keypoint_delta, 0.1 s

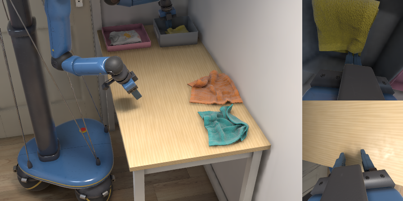R -75 1013 1429, 34 85 39, 47 21 -86, 50. L 104 1063 2158, 13 99 2, -97 13 -20, 5. Base. Camera 1093, 0 60 80, 100 0 0

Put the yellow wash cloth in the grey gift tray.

R500500500 L493500498471504494531496507 B500500500
